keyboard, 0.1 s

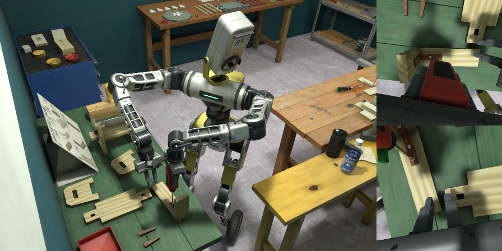R -143 1080 952, 15 95 -27, -86 0 -51, 20. L -52 997 888, -9 100 -4, -39 0 92, 42. Base. Camera 1988, 1 63 78, 100 -1 0

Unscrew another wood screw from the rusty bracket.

L> r1 x10
